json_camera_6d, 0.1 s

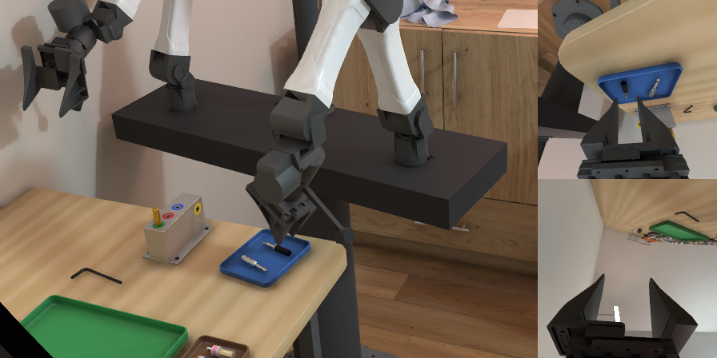R -436 -137 1739, -29 65 -71, 96 19 -22, 75. L 30 98 1553, -32 57 76, -68 41 -60, 32. Camera 888, -11 -87 -48
{"right": {"position": [-0.436, -0.137, 1.739], "rotation": [0.008, 0.739, 0.674, 0.958, 0.187, -0.216], "gripper": 0.075}, "left": {"position": [0.030, 0.098, 1.553], "rotation": [0.656, 0.709, -0.259, -0.684, 0.414, -0.601], "gripper": 0.032}}

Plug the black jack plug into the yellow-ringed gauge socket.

{"right": {"position": [-0.436, -0.137, 1.739], "rotation": [0.008, 0.739, 0.674, 0.958, 0.187, -0.216], "gripper": 0.075}, "left": {"position": [0.028, 0.106, 1.567], "rotation": [0.665, 0.703, -0.251, -0.678, 0.428, -0.598], "gripper": 0.032}}
